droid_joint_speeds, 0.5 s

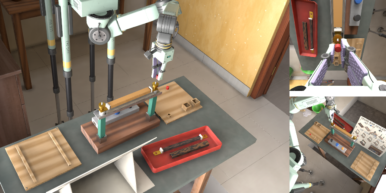R joints -60 116 71 96 61 104 44, 683 39 300, 0 0 -100, -100 -3 0, 14. Torso joints 621. Base. Camera 1525 -690 1166, -58 46 -67, 55 83 10

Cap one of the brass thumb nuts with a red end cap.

[0.02, -0.01, 0.02, 0.02, 0.01, -0.02, -0.03, 0.92, 0.000, 0.000, 0.000, 0.000]
